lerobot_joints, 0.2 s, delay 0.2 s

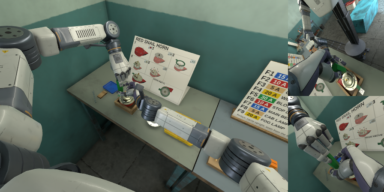R joints 54 -5 -86 73 -9 -25 145, 517 332 165, -6 95 -31, 100 6 0, 23, tips 15 21 124, 15 73 126, 6 44 74, -10 41 66, -21 39 60. L joints 97 53 -109 73 132 -94 -114, 516 336 207, 0 1 -100, 64 77 0, 11, tips 15 -28 124, 15 -63 125, 7 -44 64, -10 -41 57, -22 -41 52. Torso joints 777. Base. Head 24 48. Camera 122 32 647, 61 27 -74, 41 -91 0
{"right_j1.pos": 54.2, "right_j2.pos": -5.5, "right_j3.pos": -85.6, "right_j4.pos": 73.1, "right_j5.pos": -8.7, "right_j6.pos": -25.2, "right_j7.pos": 144.9, "right_grip.pos": 24, "right_thumb_x.pos": 14.7, "right_thumb_y.pos": 20.6, "right_thumb_z.pos": 124.3, "right_index_x.pos": 15.0, "right_index_y.pos": 73.2, "right_index_z.pos": 125.6, "right_middle_x.pos": 6.4, "right_middle_y.pos": 43.9, "right_middle_z.pos": 73.8, "right_ring_x.pos": -10.2, "right_ring_y.pos": 40.5, "right_ring_z.pos": 65.6, "right_little_x.pos": -21.2, "right_little_y.pos": 38.7, "right_little_z.pos": 59.6, "left_j1.pos": 97.4, "left_j2.pos": 52.8, "left_j3.pos": -108.7, "left_j4.pos": 72.5, "left_j5.pos": 132.0, "left_j6.pos": -94.1, "left_j7.pos": -113.6, "left_grip.pos": 12, "left_thumb_x.pos": 15.0, "left_thumb_y.pos": -27.6, "left_thumb_z.pos": 124.3, "left_index_x.pos": 15.5, "left_index_y.pos": -63.4, "left_index_z.pos": 125.4, "left_middle_x.pos": 7.0, "left_middle_y.pos": -44.5, "left_middle_z.pos": 63.9, "left_ring_x.pos": -9.7, "left_ring_y.pos": -41.0, "left_ring_z.pos": 57.2, "left_little_x.pos": -21.6, "left_little_y.pos": -41.0, "left_little_z.pos": 52.0, "t1.pos": 776.8, "forward.pos": 0.0, "left.pos": 0.0, "turn_left.pos": 0.0, "pan.pos": 24.0, "tilt.pos": 48.0}

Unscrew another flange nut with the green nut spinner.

{"right_j1.pos": 54.4, "right_j2.pos": -5.4, "right_j3.pos": -85.6, "right_j4.pos": 73.4, "right_j5.pos": -8.4, "right_j6.pos": -25.4, "right_j7.pos": 144.9, "right_grip.pos": 24, "right_thumb_x.pos": 14.8, "right_thumb_y.pos": 20.7, "right_thumb_z.pos": 124.3, "right_index_x.pos": 14.9, "right_index_y.pos": 73.0, "right_index_z.pos": 125.6, "right_middle_x.pos": 6.5, "right_middle_y.pos": 44.0, "right_middle_z.pos": 73.5, "right_ring_x.pos": -10.3, "right_ring_y.pos": 40.7, "right_ring_z.pos": 65.2, "right_little_x.pos": -20.8, "right_little_y.pos": 38.8, "right_little_z.pos": 59.7, "left_j1.pos": 102.8, "left_j2.pos": 68.2, "left_j3.pos": -112.4, "left_j4.pos": 90.5, "left_j5.pos": 129.5, "left_j6.pos": -63.1, "left_j7.pos": -70.4, "left_grip.pos": 0, "left_thumb_x.pos": 15.9, "left_thumb_y.pos": -42.1, "left_thumb_z.pos": 120.5, "left_index_x.pos": 16.9, "left_index_y.pos": -50.5, "left_index_z.pos": 121.2, "left_middle_x.pos": 6.9, "left_middle_y.pos": -45.2, "left_middle_z.pos": 63.1, "left_ring_x.pos": -10.2, "left_ring_y.pos": -43.4, "left_ring_z.pos": 55.4, "left_little_x.pos": -21.5, "left_little_y.pos": -41.7, "left_little_z.pos": 50.9, "t1.pos": 775.2, "forward.pos": 0.0, "left.pos": 0.0, "turn_left.pos": 0.0, "pan.pos": 23.9, "tilt.pos": 48.0}
